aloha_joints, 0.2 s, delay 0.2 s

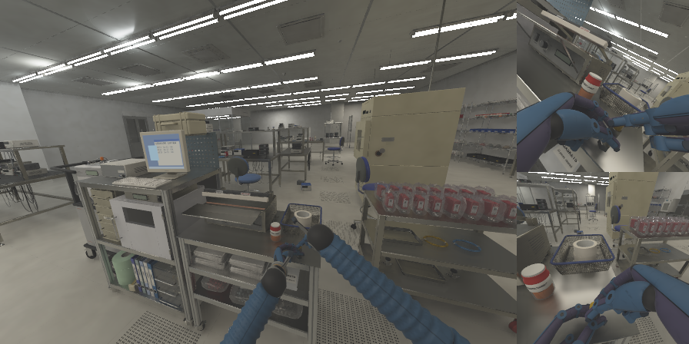R joints 62 15 -54 99 17 -82 102, 840 112 68, 29 57 -77, 87 -50 -4, 6, tips 16 25 145, 15 54 143, 6 37 68, -10 36 57. L joints 26 13 -20 112 -13 -50 109, 835 121 34, 75 -60 -26, -63 -78 -2, 21, tips 15 -24 144, 24 -60 143, 6 -60 143, -10 -36 57. Torso joints 239. Camera 151 33 581, 91 35 -24, 35 -94 -5
[0.448, 0.235, -0.343, 1.952, -0.231, -0.880, 1.902, 0.18, 0.015, -0.024, 0.144, 0.024, -0.060, 0.143, 0.006, -0.060, 0.143, -0.010, -0.036, 0.057, 1.081, 0.262, -0.941, 1.730, 0.295, -1.426, 1.786, 0.05, 0.016, 0.025, 0.145, 0.015, 0.054, 0.143, 0.006, 0.037, 0.068, -0.010, 0.036, 0.057, 0.239]

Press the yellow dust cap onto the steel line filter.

[0.448, 0.236, -0.342, 1.952, -0.231, -0.880, 1.902, 0.24, 0.014, -0.019, 0.144, 0.024, -0.064, 0.143, 0.006, -0.065, 0.143, -0.010, -0.036, 0.057, 1.080, 0.263, -0.941, 1.730, 0.295, -1.426, 1.787, 0.10, 0.017, 0.020, 0.145, 0.016, 0.059, 0.142, 0.007, 0.037, 0.067, -0.009, 0.035, 0.058, 0.240]
